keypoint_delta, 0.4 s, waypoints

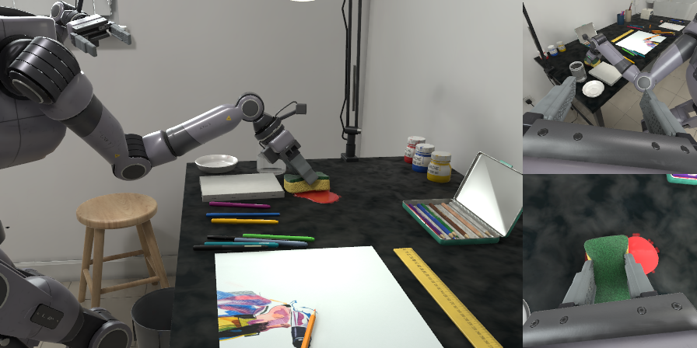R 106 376 1112, 63 78 -3, 23 -23 -95, 43. L -390 96 1350, 73 33 -60, -67 23 -70, 94. Camera 1158, 0 32 95, 100 0 0

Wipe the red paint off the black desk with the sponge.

R505501446501499494499500503 L500500500
